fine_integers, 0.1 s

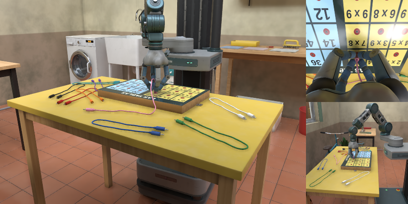R 487 52 63, 1 0 -100, 79 62 1, 17, tips 0 -18 157, 16 0 157, 0 18 157, -19 0 157. Base. Camera 1471 548 349, -85 -44 -31, -46 89 -1
48692,5215,6303,13692,28208,45,1668,0,-1792,15711,1626,0,15730,0,1776,15718,-1850,0,15741,0,0,0

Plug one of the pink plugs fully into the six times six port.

48753,5158,6544,13682,28210,39,998,0,-1392,15711,1371,0,15715,0,1376,15719,-1350,0,15741,2,0,4
